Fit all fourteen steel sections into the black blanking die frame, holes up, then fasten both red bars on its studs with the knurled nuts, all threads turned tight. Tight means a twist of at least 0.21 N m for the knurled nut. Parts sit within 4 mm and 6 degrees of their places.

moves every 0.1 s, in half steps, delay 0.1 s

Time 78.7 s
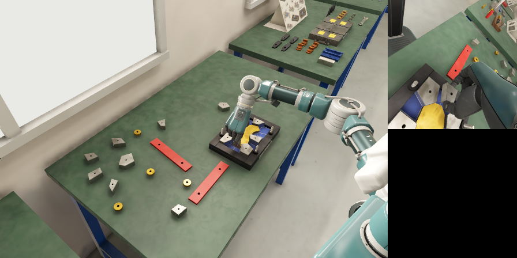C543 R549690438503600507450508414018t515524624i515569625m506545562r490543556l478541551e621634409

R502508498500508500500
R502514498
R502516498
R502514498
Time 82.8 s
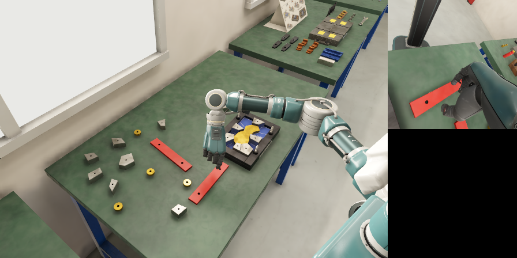C543 R525687408499600505501505400029t515516624i515578625m506544574r490541565l478539559e600634408

R431498418498456500500
R431498416498456500500e402500466
R431500416498456498500e401498456
R431504418498454498500e398500446
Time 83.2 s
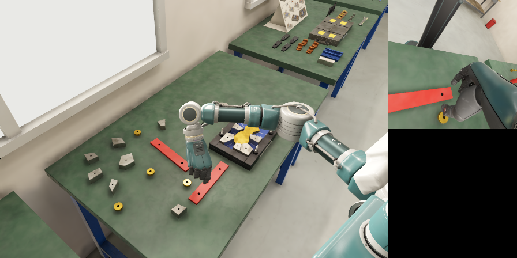C543 R510687391498600502533503406029t515516624i515578625m506544574r490541565l478539559e581635403

R433512420498456498500e400504438
R439524424498460500500e408510436
R446534433498464500500e415512431
R461532450498474500500
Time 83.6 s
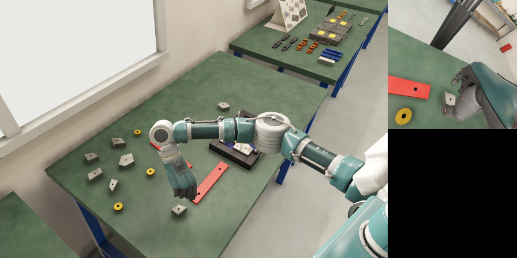C543 R497691376499600500560501420029t515516624i515578625m506544574r490541565l478539559e561635391

R476522467500484500500
R491512485502492500500
hold
hold
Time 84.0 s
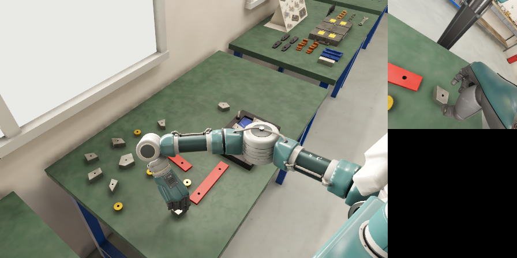C543 R492695370500600500568500427029t515516624i515578625m506544574r490541565l478539559e552637382

hold
hold
R502508498
R502518500498500500500
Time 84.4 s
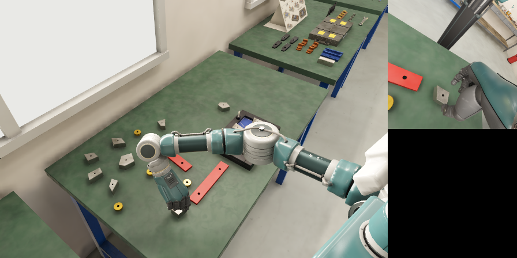C543 R492695370499600500568500427029t515516624i515578625m506544574r490541565l478539559e552637382

R504530500
R502534498500500500500
R502532498
R502524498
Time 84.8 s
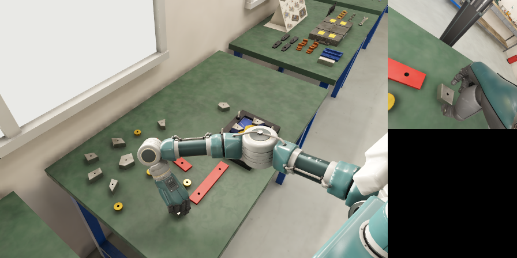C543 R492702370499600499568500427029t515516624i515578625m506544574r490541565l478539559e551640381

R502512498
hold
hold
Rt500505500i500495500
R502500498
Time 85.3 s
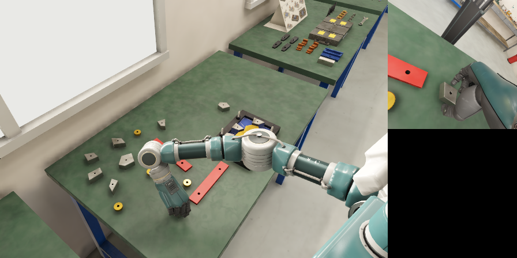C543 R492704370499600499568500427029t515517624i515578625m506544574r490541565l478539559e551642380

Rt500505500i500495500
Rt500504500i500495500
Rt500504500i500495500
Rt500504500i500495500
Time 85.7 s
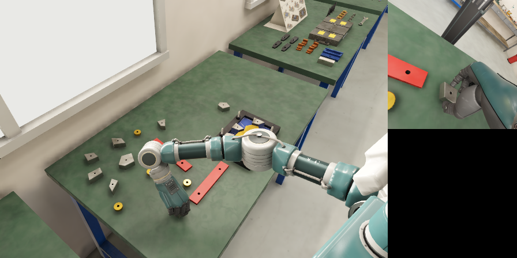C543 R492704370499600499568500427020t515523624i515571625m506544574r490541565l478539559e551642380

Rt500504500i501500500
Rt500504500i500501500
Rt500506498i501492498
Rt501513496i502483496m500500497r500500497l501501498
Rt502519494i503478494
Rm500500497r500500497l501501497
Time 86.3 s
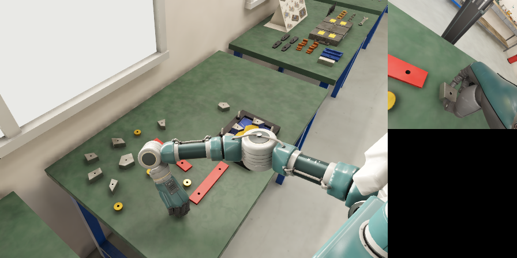C543 R492704370499600499568500427015t515526624i515569625m506544573r490541565l479539559e551642380

Rt502520494i502481494m500500497r500500497
Rm500500497l500500498
Rm500500497r500500497l500500498
hold
